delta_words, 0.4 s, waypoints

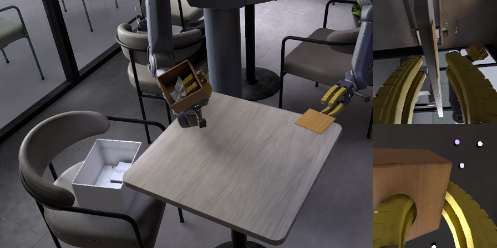R -40 782 1219, 20 -89 -40, 91 2 41, 2. L 420 1095 1415, -67 0 -74, 0 -100 0, 36. Camera 1096, -6 62 78, 99 10 0

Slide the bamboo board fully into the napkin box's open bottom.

R right 0 tipaway 0 close 2 L left 32 near 39 tipaway 0 close 1
